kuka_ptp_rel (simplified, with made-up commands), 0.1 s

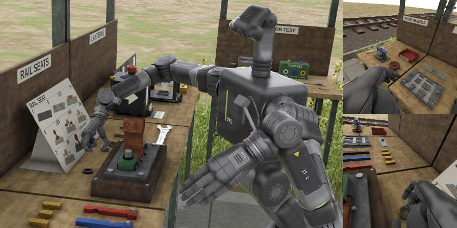R joints 82 79 -101 91 132 -40 -25, 442 -361 84, -16 44 -88, 94 35 0, 29, tips 16 16 107, 16 77 107, 6 44 74, -10 41 66, -22 39 59. L joints 22 53 30 120 68 -97 57, 417 402 320, 32 -56 -77, -87 -50 0, 96, tips 15 12 123, 21 -106 124, 4 -106 125, -13 -107 122, -28 -104 102. Torso joints 296. Base. Camera 876 1247 794, -39 -87 -31, -92 39 6

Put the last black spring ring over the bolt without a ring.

R: PTP_REL {A1 -0.14, A2 0.48, A3 -0.57, A4 0.79, A5 -1.87, A6 2.47, A7 3.55}
